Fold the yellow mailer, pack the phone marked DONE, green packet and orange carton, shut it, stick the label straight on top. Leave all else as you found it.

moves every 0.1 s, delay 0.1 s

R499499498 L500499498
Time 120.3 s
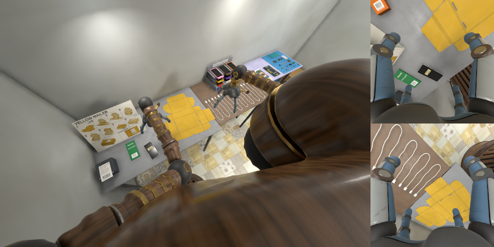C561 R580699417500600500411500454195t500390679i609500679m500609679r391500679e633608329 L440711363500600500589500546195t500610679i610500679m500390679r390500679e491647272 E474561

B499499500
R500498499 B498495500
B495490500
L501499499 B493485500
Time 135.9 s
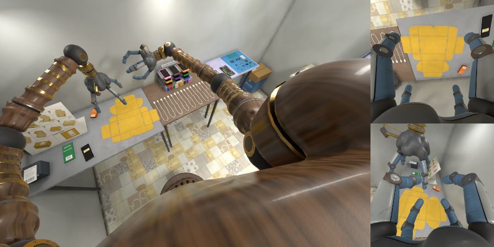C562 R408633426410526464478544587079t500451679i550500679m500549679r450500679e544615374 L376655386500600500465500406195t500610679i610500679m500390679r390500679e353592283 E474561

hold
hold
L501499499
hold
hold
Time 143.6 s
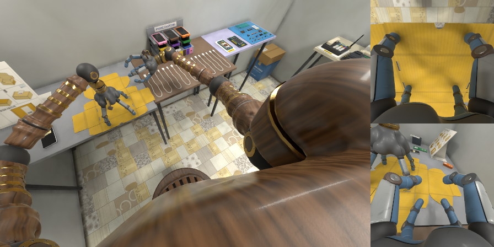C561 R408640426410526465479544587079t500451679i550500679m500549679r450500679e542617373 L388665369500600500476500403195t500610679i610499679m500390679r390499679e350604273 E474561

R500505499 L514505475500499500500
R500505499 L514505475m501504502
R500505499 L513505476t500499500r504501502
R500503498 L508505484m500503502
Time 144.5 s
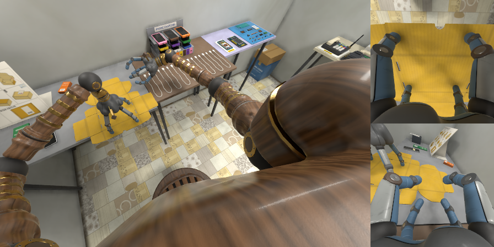C561 R408644426410526465479544587079t500451679i550500679m500549679r450500679e541619372 L395666357499600502478501403195t500610679i610501679m500390679r389500679e348610264 E474561

L504504491i500500501e500500499
L503504492
Lm501505501r506502501
hold
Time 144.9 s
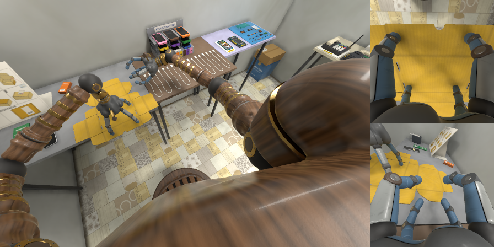C561 R408644426410526465479544587079t500451679i550500679m500549679r450500679e541619372 L396666355499600502478501403195t500609679i610500680m500389679r389500679e347609263 E474561

Li500500499r506502502
L502503497499500500500t500497500i497500499m500506501r507501501
R501500499 L504500498502500502500t500495500i495500499m500507501r508501501
R501502499 L505498498505501503500t500493500i493500500m500510501r509500501
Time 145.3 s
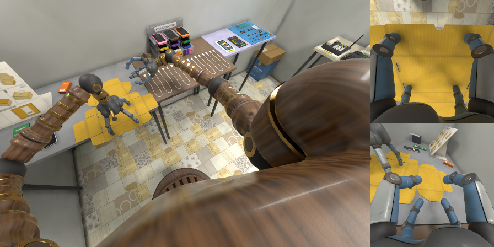C561 R408644426410526465479544587079t500451679i550500679m500549679r450500679e541619372 L396666355498600502478502403195t500608679i609500679m500391678r392500678e347609263 E474561

R500503499 L505496498507501504500t500488500i488500500m500511500
R500503498 L505496497508501505500i492500501m500506500r506499500
R501503498 L505498496509501505500t500491501i489500501m500508500r511500500
R501503499 L505499494509500505500t500493501i486500501m500511500r511500500
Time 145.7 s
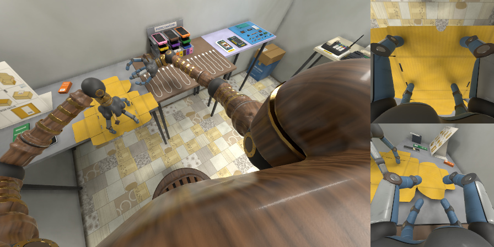C561 R408646426410526465479544587079t500451679i550500679m500549679r450500679e541619372 L398664354492599513476510404175t500598679i600500678m500403679r401500679e347610261 E474561

R501502499 L505499492509500505500t500493500m500512500r511500500
R500502499 L504500492509500506500t500494500i488500500m500511500r511500500
R500503499 L504500493510500506500t500494500i488500500m500512500r511500500
R501503499 L504500493509500506500t500494500i487501500m500512500r511500500
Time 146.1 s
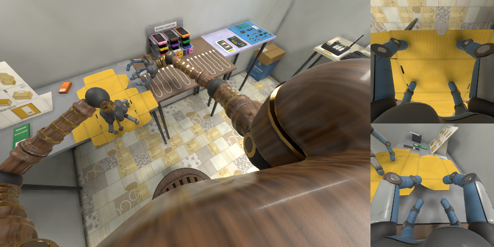C561 R408647426410526465479544587079t500451679i550500679m500549679r450500679e540620372 L400664352484595526474521406155t500590679i589499679m500415679r415500679e346612256 E474561

R501502499 L503500492509500506500t500492500i487501501m500512500r511500500
R501502499 L503500492509500506500t500492500i487501501m500512500r511500500e498502491
R500503499 L504501492509500506500t500491500i487501501m500512500r512500500e498502492
R500503499 L504501493508500505500t500491500i495501500m500503500r505500500
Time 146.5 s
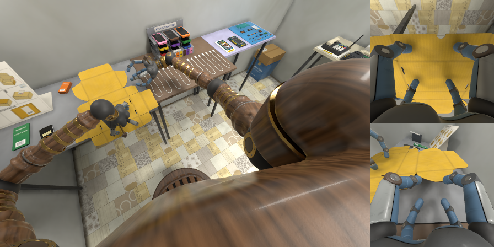C561 R408649426410526465479544587079t500451679i550500679m500549679r450500679e540620372 L401664350477589539472532409131t500581679i576499679m500430679r428500679e345614250 E474561

R500502499 L502500496505500503500t500491500i495501500
R501502499 Lt500503500i498501500m500499500r501500500
Lt500496499i486501498m500511498r511500498
Lt500487498i474501496m500523496r523500496
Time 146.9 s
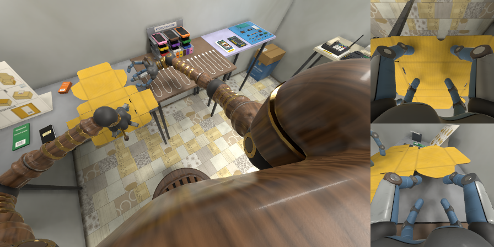C561 R408650426410526465479544587079t500451679i550500679m500549679r450500679e539621371 L402664349474586544471536412123t500575679i572499679m500432679r432500679e344615248 E474561

Lt500477496i464500492m500532492r532500492
Lt500498500i508500501m500490501r490500501
hold
R501499499500499500500 L501500500t500513503
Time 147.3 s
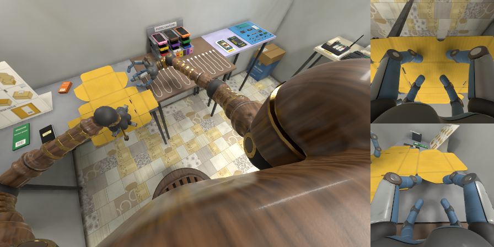C561 R408650426410526465479544587079t500451679i550500679m500549679r450500679e539621371 L402664349473586544471536411091t500560677i551500676m500449676r449500676e344615248 E474561

Lt500509502
R500499498 Lt500502500i508500501
Li506500501
Lt500499500i505500501
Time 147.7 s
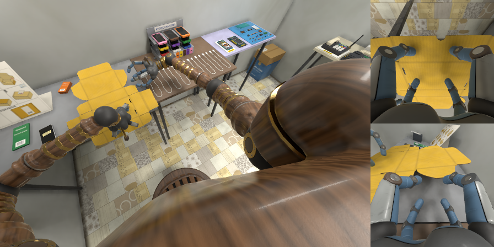C561 R408650426410526464478544587079t500451679i550500679m500549679r450500679e538620371 L402664349474586544471536411119t500571679i567500678m500432678r432500679e345615248 E474561

R497495496502500500500 Lt500499500
R492489491505499501500e500496502 Lt500499500
R486489486505499502500e498498501
R480492484t500501500m500499500r501500500
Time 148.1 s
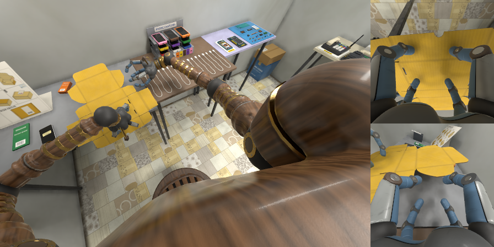C561 R405647424410526465477540589079t500451679i550500679m500549679r450500679e539620372 L402664349474586544471536411118t500569679i571500679m500432678r432500679e344615248 E474561

R476497483501499501500t500502500i499500500
R477498484t500508498i488500497m500488497r512500497 Li499500500
R479498485500500500500t500502500i497500500m500497500r503500500
R481497487t500505500i494500500m500495500r506500500 Li498500500
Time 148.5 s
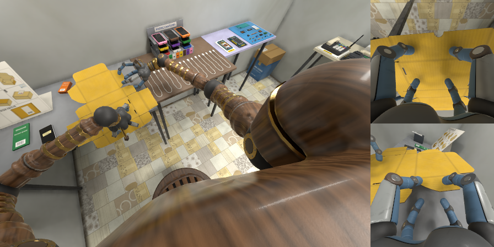C561 R395646417410526464476538589069t500455678i545500678m500544678r456500678e536621371 L402664349474586544471536411118t500569679i572500679m500432678r432500679e345615248 E474561

R482497487t500508501i493500501m500494501r508500501e488497500
R482497488t500511501i490500501m500489501r510500501 Li497500500
R487498491t500508500i492500500m500492500r508500500
R495499495t500509496i487500495m500487495r513500495 Li496500500
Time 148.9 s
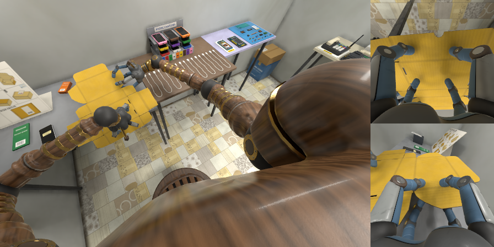C561 R386645411410526464476538589053t500464679i537500679m500537679r464500679e531620370 L402664349474586544471536411118t500569679i571500679m500432678r432500679e345615248 E474561

Rt500503500i498500500m500498500r502500500
Rt500504499i495500498m500494498r505500498
Rt500510496i486500494m500485494r514500494 Li496501499
Rt500499501i501500501m500501501r499500501
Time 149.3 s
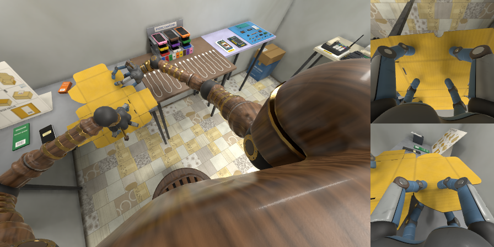C561 R386645411410526465476538589041t500469678i531500677m500530677r470500677e531621370 L402664349474586544471536411118t500569679i570500679m500432678r432500679e345615248 E474561

Rt500502500i498500500m500498500r502500500 L500499499t500497500i496500500m500503500r503500500
R499499498500499500500t500495504i507500505m500508505r493500505 L502495499499498500500t500491500i493500500m500509500r509500500
R497499497500498500500t500501500i499500500m500498500r501500500 L503491499499496499500t500488500i489499500m500512500r512500500
R496499496500498500500t500508496i488500494m500487494r513500494 L503491499499496499500t500488500i488500500m500512500r512500500
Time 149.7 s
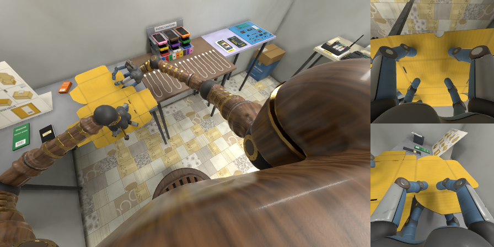C561 R385646411411526464475538589037t500471678i528500677m500528678r472500678e530621370 L403662348473587542473535410108t500564679i564500678m500436679r436500679e345615249 E474561

R496499496500497500500t500512494i482500491m500482491r518500491 L502491499499497500500t500488500i489500500m500512500r512500500
R497499496500497500500t500517491i476500487m500476486r524500487 L501491501499497500500t500488500i489500500m500511500r512500500
R497499496500498500500t500510494i485500492m500485491r515500491 L499493503501498501500t500488500i489500500m500511500r512500500
R496500496500498500500t500511493i483501489m501484489r517500489 L497495505502499502500t500488500i489500500m500511500r512500500
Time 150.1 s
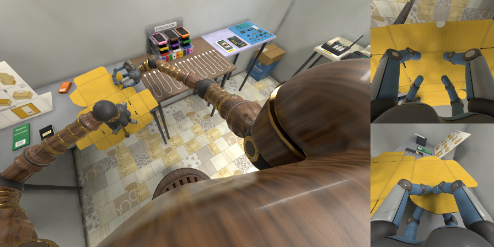C561 R384646409412526460472539588007t500485671i513498670m499512670r488500670e526619370 L403659349472587540478534409078t500548679i550500678m500450679r451500679e346615252 E474561

R496499496500498500500t500507495i486502490m501486490r514501490 L496496506503499502500t500488500i489500500m500511500r512500500
R499499498501499500500t500509495i484502490m501484490r516501490 L495496508504500503500t500488500i489500500m500511500r512500500
R501498499t500508496i485503491m501485491r515501491 L495497508505500503500t500488500i489500500m500512500r512500500
Ri486503492 L496498507505500503500t500489500i489500500m500512500r512500500
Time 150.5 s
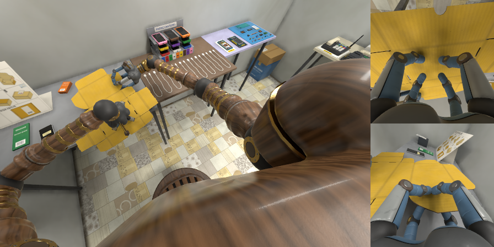C561 R382646408413526458469538587006t500486671i512498670m499511670r489500670e523618370 L400657352468584544477538410051t500534679i537500679m500463679r464500679e346614253 E474561

R501498498 L496499507504500503500t500495500i489500500m500511500r505500500
R501498498t500506497i489503493m501487492r513501492 L496502507504500503500t500497500i495500500m500505500r506500500e499497501
R501498499501499500500t500504498i491503495m501490494r510501494 L497505505504500503500t500499500i495500500m500504500
R502498499t500502499i493504496m501492495r508501495 L497507504504500503500t500493497i492500496m500509496r511500496
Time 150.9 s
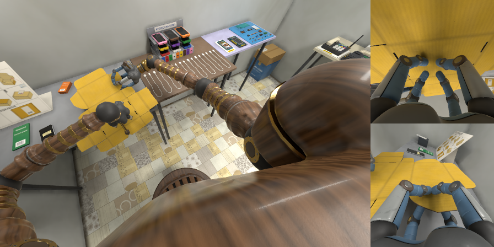C561 R382646408413526458469538587006t500486672i512497671m499511671r488500671e523618370 L398658356465580549475542413033t500526679i527500679m500474679r473500679e345613253 E474561

Rt500501499i495504497m501493496r507500496 L498509503503500502500t500484492i480500489m500522488r522500488
Rt500499500i497504498m501495497r505500497 L499509502502500501500t500501500i500500501m501500500r499500500
R501498498i498505499m501496498r504500498 L500509500t500507504m500493504
Ri499505499m500497498r503499498 L501510500t500513506
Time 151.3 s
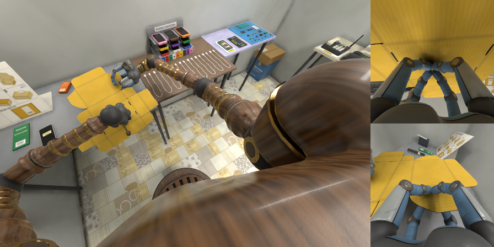C561 R382645408413526458469537587008t500485672i512497671m499512671r487501672e523618370 L397661357462577552474545415011t500514673i516500674m500484674r484500674e346615252 E474561

R501499499502500501500t500502499i495503497m501494496r507499496 L501512500t500515508i510500506
R502503498508497504500t500507496i489503493m501487492r514498491 L501511499t500517508i512500506
R503506496513494507500t500504498i492503495m501490494r511498493 Lt500519510i514501507
R504507493515493507500t500510493i482503487m501481486r521498485 L501508500t500521510i516501507
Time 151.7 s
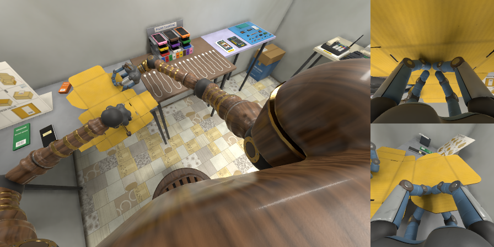C561 R383646408413526457464528589006t500487671i512497671m499512671r487502672e523618370 L396663357462576552474546415020t500515673i516499674m500475679r475500678e346616251 E474561

R505506491515493507500t500510493i480502486m501480485r522498484e500502498 Lt500523511i518501508
R506503490515493508500 Lt500524510i518501508
R507500488515493508500t500509494 Lt500524509i517502507
R508498486515493507500i480502486m501480485r522499484 Lt500524508i517502506
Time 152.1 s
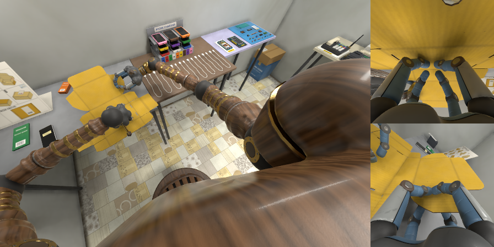C561 R385648405415525454453502588003t500488670i511498670m499511671r488501672e523621369 L397663357463577552474546415025t500520677i521499678m500475679r475500679e346616251 E474561

R509499484515492507500t500509494r521499484 Lt500523508i517502506
R510500482515491507500 Lt500523508
R510502481515491507500 Li516501506
R509505480515491507500i481502487m500479486e508506498 L498509500500500501500t500523508
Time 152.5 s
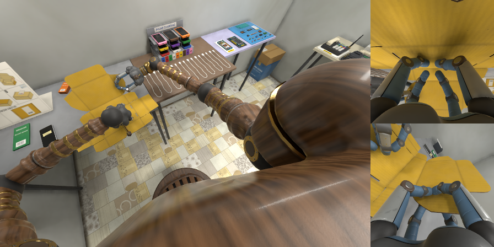C561 R389646401416524451446476580003t500489670i511498670m501512670r489503671e527624368 L397663357463577552474546415028t500523678i523500678m500475679r475500679e346616251 E474561

R509506480515492507500t500508495r519496485
R508507480515492507500t500510494i479503486m498478486r521495484 Li517501506
R508508479515491507500i479503487r521495485
R507508479514491506500
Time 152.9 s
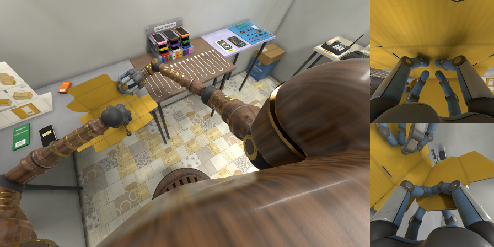C561 R393647394419526447442451566002t500488671i511496670m503510670r489506671e531627367 L396662358462576552474546415029t500523678i523500678m500475679r475500679e345616252 E474561

R507509477513492505500t500511494i480504487m497480487 Li518500506
R508509474510493503500t500510494i481504488m497481488r520492487
R509510472507495500500t500509495i484504489m497482489r518491488e513508495 Li518500506
R505509478503497497500t500507496i485503491m496482490r516489490 Lt500521508
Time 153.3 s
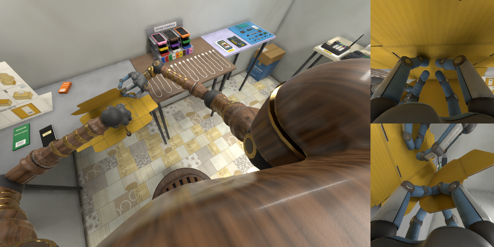C561 R398648388421528446443434549004t500489671i511497670m504513671r489512671e536632364 L396662357462577552474545415030t500525678i525500679m500475679r475500679e345616252 E474561

R496499504497500499500 L499500500
L499501501t500518507
Rt500509494i483504489m496482489r517491489 Lt500514505i510501504
Rt500509494i483506489m497483489r516493489 Lt500511504i507501503
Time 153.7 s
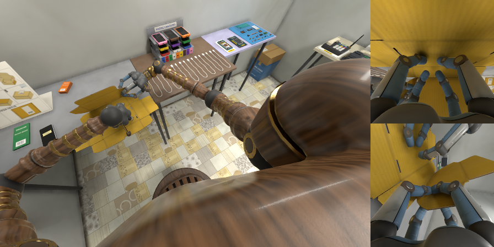C561 R398648389420528446444433549003t500488672i512495672m504510671r490507671e537632364 L397661357462577552474545414036t500530681i532500681m500475679r475500679e346615252 E474561

Lt500510503i505501502
Rt500504497i490506494m498489494r510492494 Lt500508503i504501502
Rt500499500i498507499m498497499r502492499 Lt500507502i503501501
R502503493500499499500t500493503i506507503m498505503r493492503 Lt500505502i501501501
